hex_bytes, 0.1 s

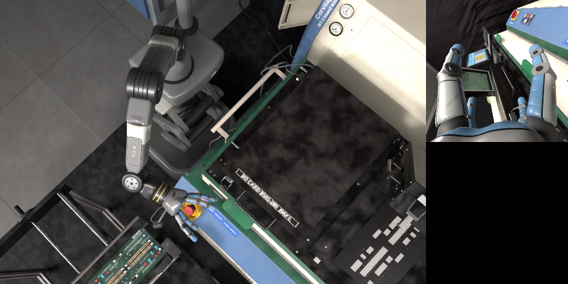R -27 1215 120, 86 19 -48, 36 45 82, 126, tips 0 -73 123, 72 0 123, 0 72 123, -72 0 123. Camera 1658, 0 96 28, 100 0 0

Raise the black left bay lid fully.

7E07FC8607C879673F012800800800800800800800800800800800800
